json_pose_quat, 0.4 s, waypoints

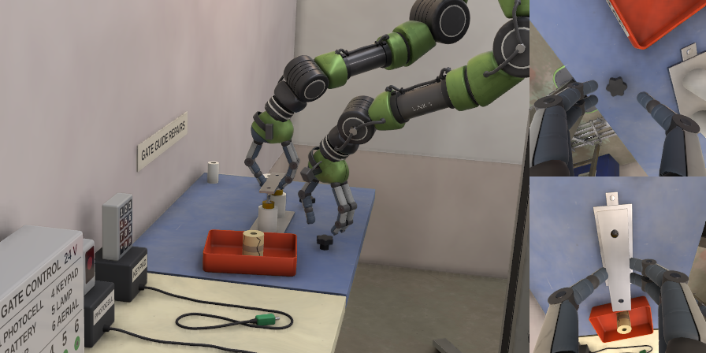R 466 11 104, -5 -2 -100, -100 -1 5, 25, tips 0 -20 144, 12 21 146, -12 21 145. L 336 117 59, 0 0 -100, 84 -53 0, 55, tips 0 36 145, 12 -35 147, -12 -35 146. Base. Camera 160 1812 633, 17 -95 -27, -98 -19 4
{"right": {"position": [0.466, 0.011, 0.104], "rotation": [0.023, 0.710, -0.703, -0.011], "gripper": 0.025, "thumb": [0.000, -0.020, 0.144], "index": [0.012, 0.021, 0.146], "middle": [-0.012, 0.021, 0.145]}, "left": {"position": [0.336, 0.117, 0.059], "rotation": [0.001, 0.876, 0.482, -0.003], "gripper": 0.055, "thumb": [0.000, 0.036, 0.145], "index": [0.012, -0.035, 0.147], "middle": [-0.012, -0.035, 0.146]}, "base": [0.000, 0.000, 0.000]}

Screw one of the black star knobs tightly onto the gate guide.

{"right": {"position": [0.465, 0.012, 0.104], "rotation": [0.022, 0.710, -0.703, -0.011], "gripper": 0.010, "thumb": [0.000, 0.011, 0.128], "index": [0.012, -0.004, 0.135], "middle": [-0.012, -0.004, 0.135]}, "left": {"position": [0.336, 0.117, 0.055], "rotation": [0.001, 0.876, 0.482, -0.002], "thumb": [0.000, 0.037, 0.145], "index": [0.012, -0.036, 0.147], "middle": [-0.012, -0.036, 0.146]}}
